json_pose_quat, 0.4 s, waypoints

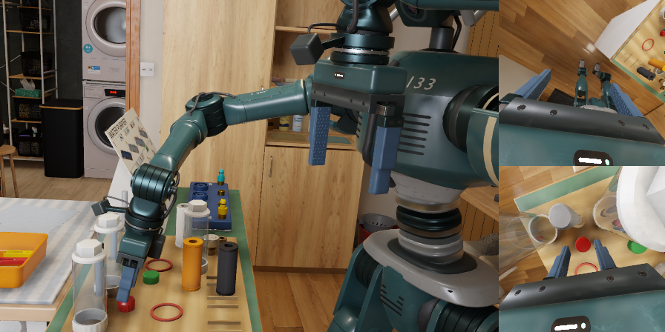R 533 -170 52, 19 -9 -98, -43 -90 0, 45. L 362 207 374, 0 0 -100, 0 -100 0, 110. Base. Camera 713 658 515, -43 -87 -25, -90 43 7
{"right": {"position": [0.533, -0.170, 0.052], "rotation": [0.023, 0.970, -0.218, 0.103], "gripper": 0.045}, "left": {"position": [0.362, 0.207, 0.374], "rotation": [0.000, 1.000, 0.001, 0.000], "gripper": 0.110}, "base": [0.000, 0.000, 0.000]}

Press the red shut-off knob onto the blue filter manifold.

{"right": {"position": [0.533, -0.170, 0.025]}}
